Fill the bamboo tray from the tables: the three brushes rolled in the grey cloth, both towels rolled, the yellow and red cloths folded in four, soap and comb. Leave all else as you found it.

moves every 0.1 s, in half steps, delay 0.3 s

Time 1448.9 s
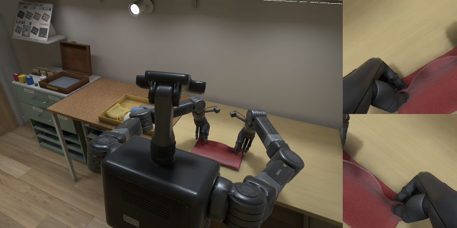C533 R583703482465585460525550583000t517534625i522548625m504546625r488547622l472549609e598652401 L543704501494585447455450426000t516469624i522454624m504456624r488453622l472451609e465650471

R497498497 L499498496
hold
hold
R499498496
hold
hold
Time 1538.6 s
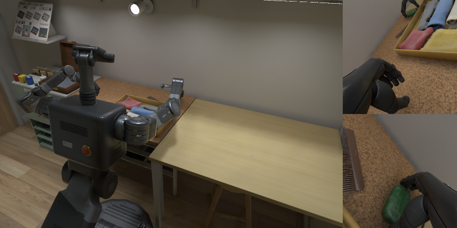C533 R508709617500600500507500600096t515488623i521605624m504606625r487607622l472604602e496665516 L366689610511599498410509458030t515475625i521431626m504431626r488430622l473428610e300663539

hold
R501498496
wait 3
Rt500510501i500495501m500494500r500494500l500496502
Rt500516501i500489501m500489500r500489500l500492504
Rt500515501i500488501m500488500r500488500l500492504
Rt500506500i500490500m500488500r500489500
Rt500504501i500500501m500501500r500497500
Rt500512501i499497501m500501500
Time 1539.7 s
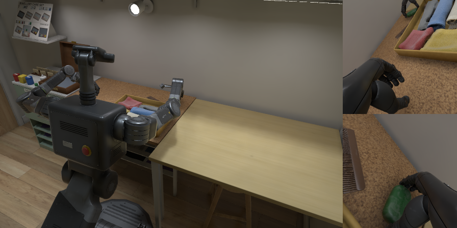C533 R508709617500600500507500600089t515496624i521600626m504601625r487601622l472600604e496666515 L366689610511599498410509458030t515475625i521431626m504431626r488430622l473428610e300663539

Rt500520501i499494502m500501500
Ri499491501m500497500
Ri500488501m500493500r500499500l500499501
Rt501515500
hold
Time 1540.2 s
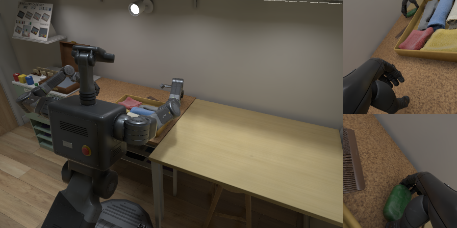C533 R508709617500600500507500600081t515502625i521598626m504599625r487594622l472595607e496666515 L366689610511599498410509458030t515475625i521431626m504431626r488430622l473428610e300663539

hold
R501490496
R501484496
R501478496
R501478498
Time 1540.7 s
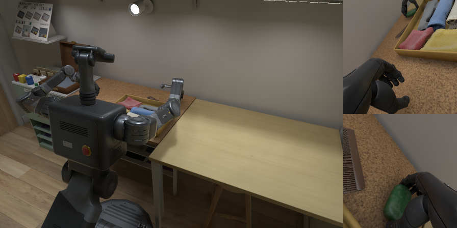C533 R508709617500600500507500600080t515502625i521597625m504598625r487593622l473593608e497666515 L366689610511599498410509458030t515475625i521431626m504431626r488430622l473428610e300663539

R501478498
R499480498
R499484496
hold
hold
